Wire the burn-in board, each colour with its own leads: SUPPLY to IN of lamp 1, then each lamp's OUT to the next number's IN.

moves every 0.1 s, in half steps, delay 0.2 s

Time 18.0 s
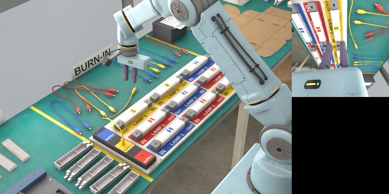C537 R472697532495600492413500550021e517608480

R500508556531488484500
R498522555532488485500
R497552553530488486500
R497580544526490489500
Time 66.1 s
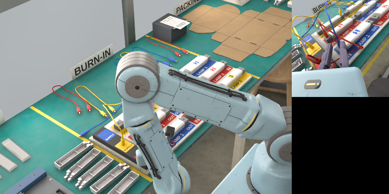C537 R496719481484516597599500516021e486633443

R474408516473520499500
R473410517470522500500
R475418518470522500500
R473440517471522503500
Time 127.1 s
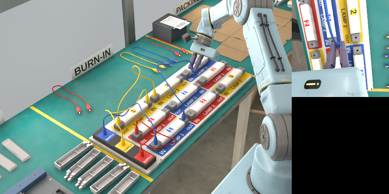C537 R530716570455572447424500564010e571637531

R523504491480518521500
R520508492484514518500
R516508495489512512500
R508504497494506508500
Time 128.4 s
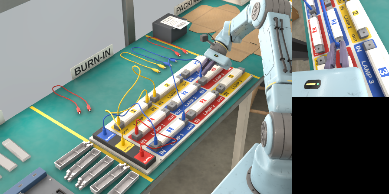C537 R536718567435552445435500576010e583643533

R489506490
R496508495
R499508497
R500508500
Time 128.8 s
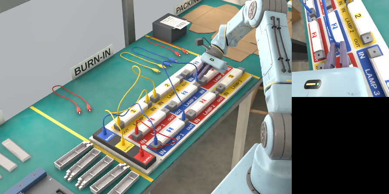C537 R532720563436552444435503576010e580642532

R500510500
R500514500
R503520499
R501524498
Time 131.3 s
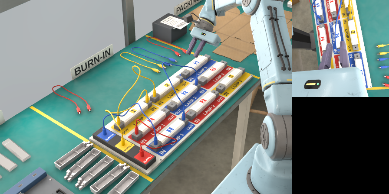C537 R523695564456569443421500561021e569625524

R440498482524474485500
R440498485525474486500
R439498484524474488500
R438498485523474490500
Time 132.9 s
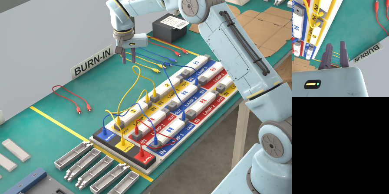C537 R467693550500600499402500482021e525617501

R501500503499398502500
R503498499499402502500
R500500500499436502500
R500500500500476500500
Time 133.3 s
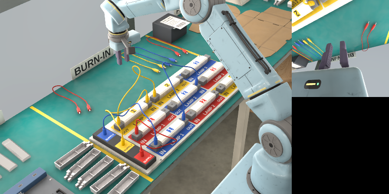C537 R466693550500600500437500422021e528619504

hold
hold
R500502500499458502500
R500502500499412502500
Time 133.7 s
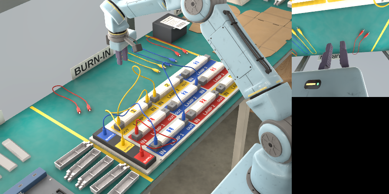C537 R466693550501600500446500416021e529619505

R502500501500398500500
R500498500502398501500
R500500500499396502500
R500500500499398502500
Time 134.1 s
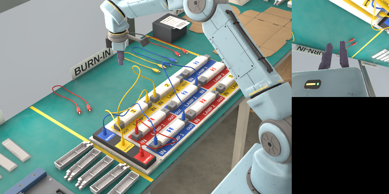C537 R466693550501600500516500401021e531620508

R500500500499398502500e518510518
R501500498499396502500
R502500501499398502500
R500500500501400503500e522522527
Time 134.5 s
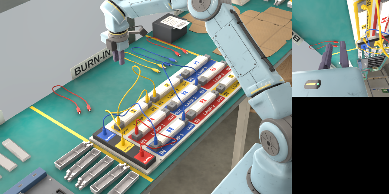C537 R466693550500600500581500441021e534623511

R488500498499416502500e514536530
R462502491497444501500e479538514
R434504479496462500500
R423508475496468500500
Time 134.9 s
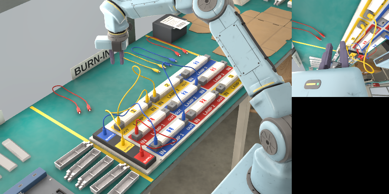C537 R464693550500600499600500495021e537627515

R421520479497470501500
R427542480500472500500
R443564484500476500500
R459582488500484500500
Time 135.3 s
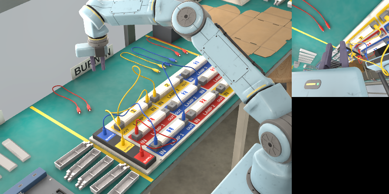C537 R447697545501600497598500520021e522637512

R472592492500490500500
R479594493500492500500
R480586494500492500500
R487570495500494500500
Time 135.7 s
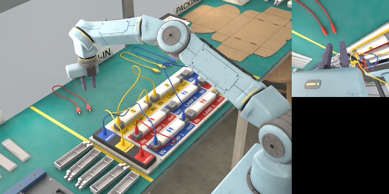C537 R439715542502600497595499531021e512650510

R490546497500496500500e495538502
R496520500e501522503
Re502506501
hold
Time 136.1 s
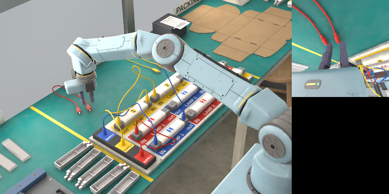C537 R436728541502600497594499535021e508661510

hold
hold
R500510500502500501500
R497520501504500502500
R497524501
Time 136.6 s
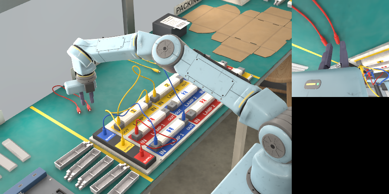C537 R436728541502600497594499535021e508662510

R498522499502500501500
R500516500
R500512500
R500506500
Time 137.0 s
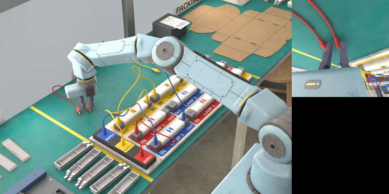C537 R435733541501600499594500535021e508664511

R500502500
R500500500500500500479
hold
hold
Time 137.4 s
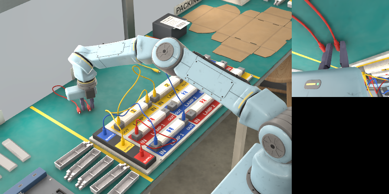C537 R435734541501600499594500535021e508664511

hold
hold
hold
hold
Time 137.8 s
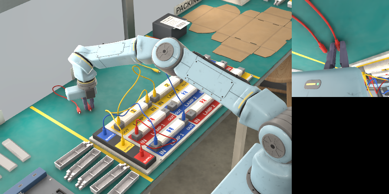C537 R435735541501600499594500535011e507664511

hold
R515496488500514500500
R534494475500528500500
R544492469498534499500
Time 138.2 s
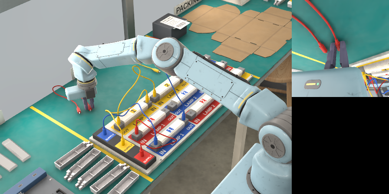C537 R435735541501600499594500535010e507664511

R543496466498534499500
R541500465498534499500
R543500466498534499500
R537502472498532499500
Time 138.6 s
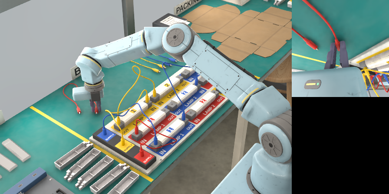C537 R443734535501600498599500513010e516654516

R531504476498526499500
R521504482500518500500
R512502490500510500500e514498507
R506502497e508504506
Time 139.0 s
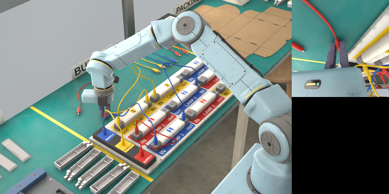C537 R453734528500600497599499487010e524646518

R503502499497502501510
R501498498487500502506
R503496499475500505500
R501498503470500505500
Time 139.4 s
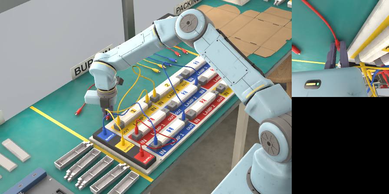C537 R454735527499600495599500484016e526647520

R500500500470500505500
R500500500472500506500
R500500500471500508500
R500502500470500505500
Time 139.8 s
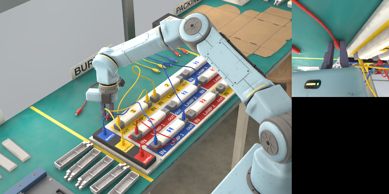C537 R454734527496596474599500484016e529655525

R500504500473500504500
R498502499482500504500
R498502499495500502484
hold
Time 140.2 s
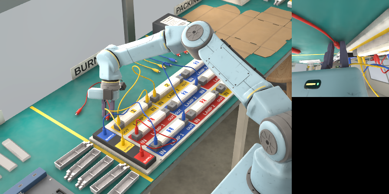C537 R454734527493589454599500484016e531662527

hold
hold
hold
hold
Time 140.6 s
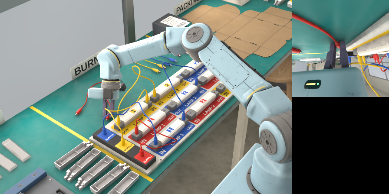C537 R454734527492588454599500484011e531662527

hold
hold
R504470500501502498500
R506436501504506497500
R513410500513514498500
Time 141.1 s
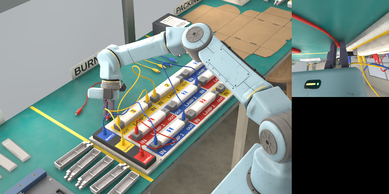C537 R454734527492588454599500484010e531662527

R522406500518520496500e543408491
R530402502522524493500e545402483
R532404503523526491500
R531406501523528490500
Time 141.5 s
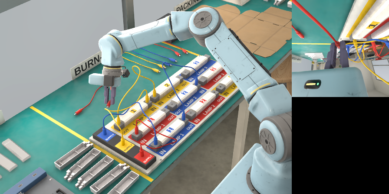C537 R457717527490592462597500474010e537646525

R533410502522528489500
R534426500523528487500
R533448502521528486500
R534468500521528486500
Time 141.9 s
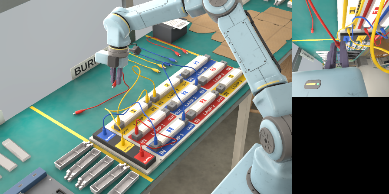C537 R464696527490598481589500454010e545624517

R536486501520526483500
R536494501518526482500
R536494501518526482500e495472470
R538494500517528480500e492476473
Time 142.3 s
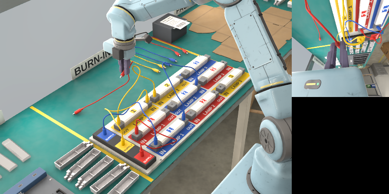C537 R472689528499600498577500436010e547611508

R537494499516528479500e487480473
R536496496516528479500
R538498497514528478500
R537500499514526478500
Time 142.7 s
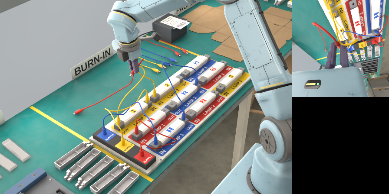C537 R480687528514599510562500421010e545606501

R538502497512526477500
R539502495510528476500
R537502494509528475500
R537504494508526477500
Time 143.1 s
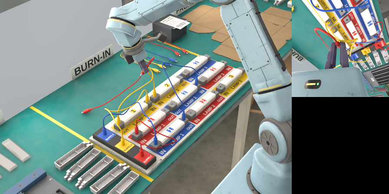C537 R489687527532593516543500410010e541603496

R537504494506526476500
R537502494504528475500
R537502494505528473500
R538502493502528474500
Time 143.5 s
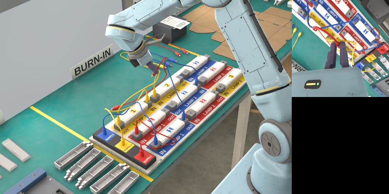C537 R498688526554584511521500402010e536605495

R536502492501528473500
R536510492501528473500e484524517
R538522488498528474500
R540548489495528475500
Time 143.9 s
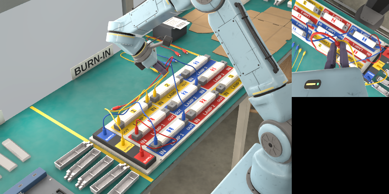C537 R506689525570572500499500400010e532609497

R538574488495528475500
R535594489495526475500
R529598492495522479500
R523584494495516484500e487572543
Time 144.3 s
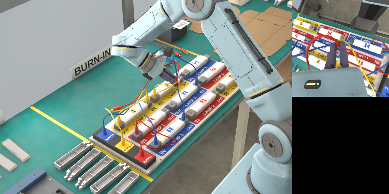C537 R513699523579559484480500402010e528617503

R518560496497512489500
R508532497
hold
R504502497500502500500
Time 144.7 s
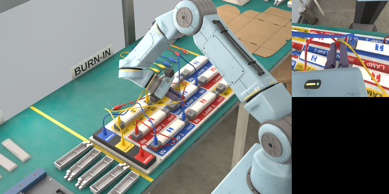C537 R518717522583548472468500405010e524633511

hold
hold
R501498498
hold
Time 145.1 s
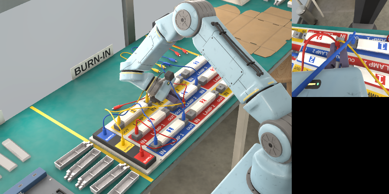C537 R519719522583548471466501406010e524634512

hold
hold
hold
hold
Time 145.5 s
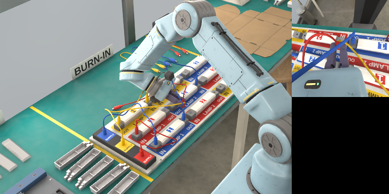C537 R519719522583547471466501406010e524634512

hold
hold
hold
hold
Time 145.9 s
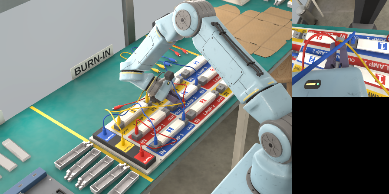C537 R519719522583547471466501406010e524634512

hold
R517502493497500501500
R529506488
R531504489
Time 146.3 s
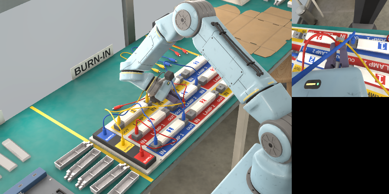C537 R519719522583547470466501406010e524634512

R533504488
R533508488496502498500
R531510489
R531510489
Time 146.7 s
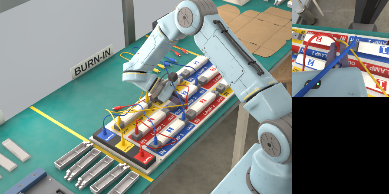C537 R521719521583549472467500406010e526632512

R529512488
R529514488
R531518489
R531522489
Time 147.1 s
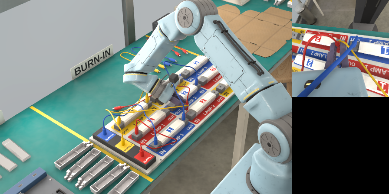C537 R521721521582549472468500405010e526633513

R531528489
R531530489
R531528489
hold
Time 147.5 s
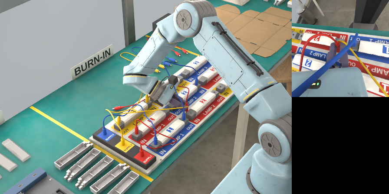C537 R521722521583548472467501406011e524635513

hold
hold
R532508487
hold
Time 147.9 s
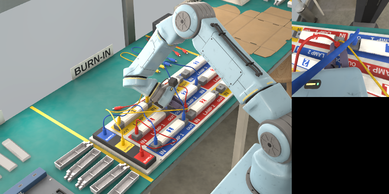C537 R521725522583549472468501405010e524636514

R532510487
R532512487
R532512487
hold
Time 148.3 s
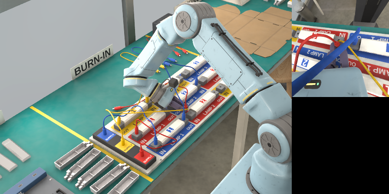C537 R521725522583549472468501405010e524636514

hold
R520502492
R507494495
R502488496496502498500
R491476500
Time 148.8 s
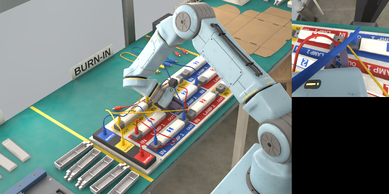C537 R521725522583549472468501405010e524637514

R473452504500496504500e499472484
R456430511502490510500e499456472
R451416512505482516500e503440461
R456416511505478521500
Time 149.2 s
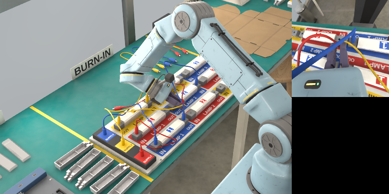C537 R517719522583549472468500405010e523634512

R460420508504474522500
R461432506504474522500
R463446506504474522500
R465458506501474523500
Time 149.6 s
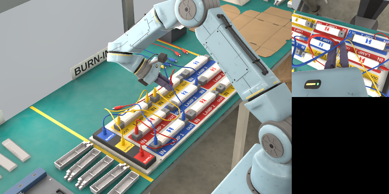C537 R506699525577563489486499401010e525617501

R465468506500474522500
R462474507499474524500
R461478506499474524500
R462484507499474524500
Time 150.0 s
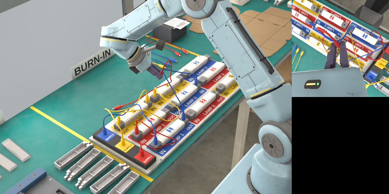C537 R499691526567574502504499400010e528612497

R462488507497476523500
R461484505494476524500e522490505
R461476505492474523500
R463466506492474523500
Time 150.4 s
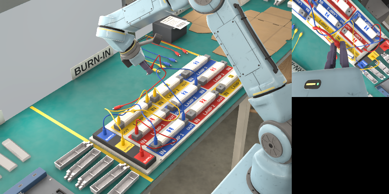C537 R491687527551585512524500403010e532608495

R467460503492480519500
R476458503495486513500
R486474502
R496490500498498504500
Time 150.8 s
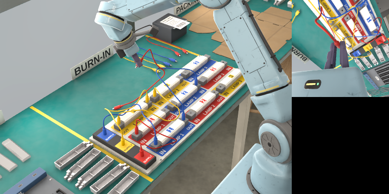C537 R482680528534593515541499409010e537605495

hold
hold
hold
hold
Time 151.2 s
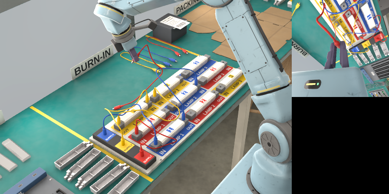C537 R481677528530594515544500410010e538604494

R514504498504508493500
R527506496506516485500
R534508495508520481500
R539510495508524480500
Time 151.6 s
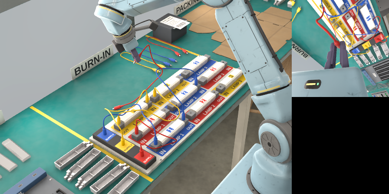C537 R484677528536592515539499408010e537604494

R543510495508526477500
R542510493506524476500
R541512495503524477500
R542512493501526476500
